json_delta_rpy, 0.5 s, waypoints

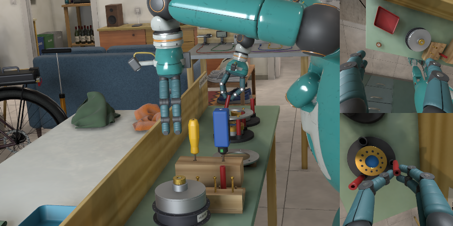R 339 -686 103, 32 15 -94, 93 -25 27, 5, tips 0 -12 146, 12 13 147, -12 7 145. L 477 402 330, -1 0 -100, 0 -100 0, 126, tips 0 75 145, 12 -74 147, -12 -74 147. Base. Camera 385 1495 637, 9 -96 -26, -100 -7 -7

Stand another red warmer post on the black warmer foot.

{"right": {"position": {"x": -2.9, "y": -0.8, "z": -7.3}, "rotation": {"roll": 0.9, "pitch": 0.7, "yaw": 0.0}, "grip": 0.00, "thumb": {"thumb_x": 0.0, "thumb_y": 6.2, "thumb_z": -2.6}, "index": {"index_x": 0.0, "index_y": -11.2, "index_z": -4.1}, "middle": {"middle_x": 0.0, "middle_y": 0.3, "middle_z": 0.2}}, "left": {"position": {"x": -0.1, "y": 0.2, "z": 0.2}}}
